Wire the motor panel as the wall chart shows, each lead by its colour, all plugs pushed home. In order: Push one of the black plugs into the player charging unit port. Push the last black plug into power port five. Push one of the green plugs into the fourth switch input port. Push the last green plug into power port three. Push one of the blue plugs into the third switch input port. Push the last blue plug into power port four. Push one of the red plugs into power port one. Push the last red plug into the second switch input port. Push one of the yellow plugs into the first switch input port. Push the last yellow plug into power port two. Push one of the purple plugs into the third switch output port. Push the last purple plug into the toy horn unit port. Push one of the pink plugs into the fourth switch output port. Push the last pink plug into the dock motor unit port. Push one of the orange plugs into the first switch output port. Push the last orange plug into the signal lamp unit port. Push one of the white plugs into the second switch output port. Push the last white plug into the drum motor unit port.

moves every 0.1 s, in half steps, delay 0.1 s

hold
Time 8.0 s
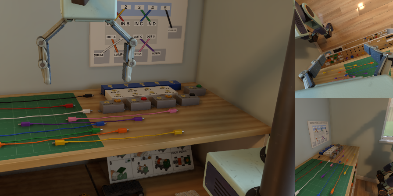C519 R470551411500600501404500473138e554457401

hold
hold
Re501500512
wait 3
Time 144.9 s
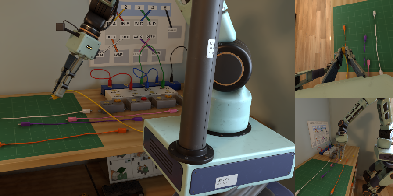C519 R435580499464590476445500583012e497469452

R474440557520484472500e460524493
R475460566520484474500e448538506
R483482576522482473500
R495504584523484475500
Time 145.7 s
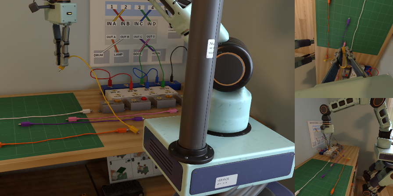C519 R433572532505600505425501567012e478485458

R551534591529484479500
R550532589529482479500
R549532591531482479500e474532497
R551536593530484481500e472536496
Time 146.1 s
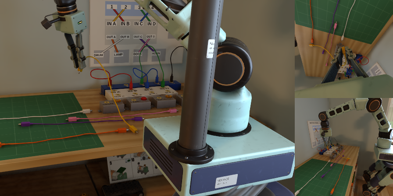C519 R444579552519595526418501557012e473492460

R550534589530484483500
R551534587531484484500
R547540584529484485500
R541546576526486489500
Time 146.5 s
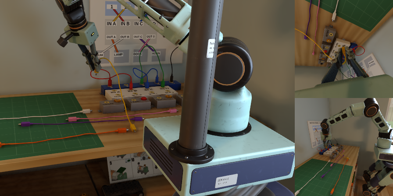C519 R455586572526583549412501547012e468500461

R539554563521490491500
R532560550514492494500
R526558542
R523552536504498499500
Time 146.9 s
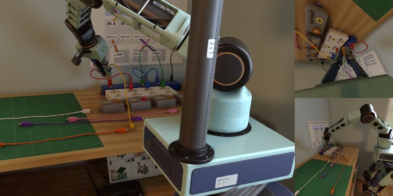C519 R462598585528575561409501540012e465510466

R521538531
R517526528
R512514524499500502500
R508506517
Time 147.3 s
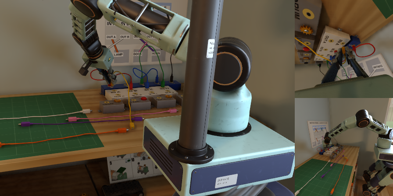C519 R467605592527574562408500540012e465515472

R504502507
R501502502
hold
hold
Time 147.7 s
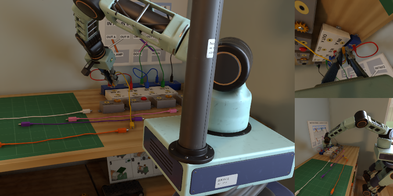C519 R467606593527574562408500540012e465515473

hold
R500504500
R500506500
R501510498
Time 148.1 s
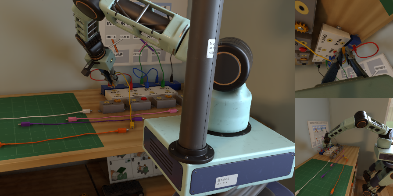C519 R467607593527574562408500540012e465516473

R501514498
R500514500
R499512502
R500510500
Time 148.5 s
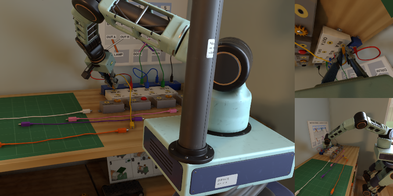C519 R467609593527574562408500540012e465517473

R500512500
R500516500
R500522500
R500526500
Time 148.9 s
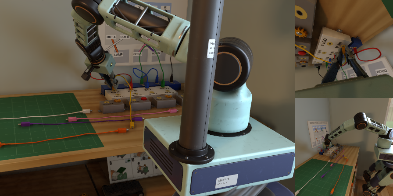C519 R467610593527573562408500540012e464519473

R500530500
R500528500
R500526500
hold
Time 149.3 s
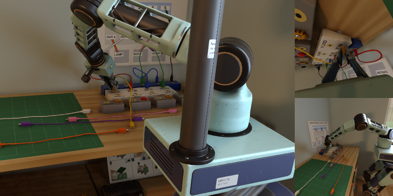C519 R467611593527573563408499540012e464520473

hold
R502516501
R502506501
R500502500
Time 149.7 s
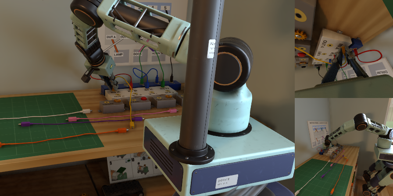C519 R467611593527573563408500540012e464519473

R500498500
hold
R501498498
hold
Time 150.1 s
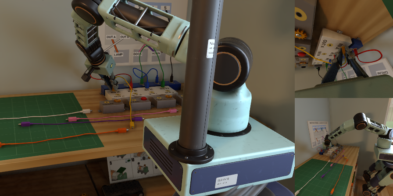C519 R467611593527574562408500540012e465518474

hold
R501498498500500500512
hold
hold
hold
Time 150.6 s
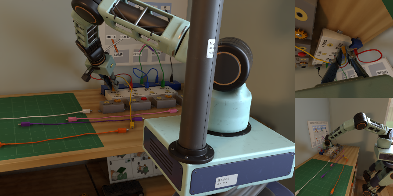C519 R467611593526574562408500540024e465518473

hold
R500498500
R499496498
R497490495
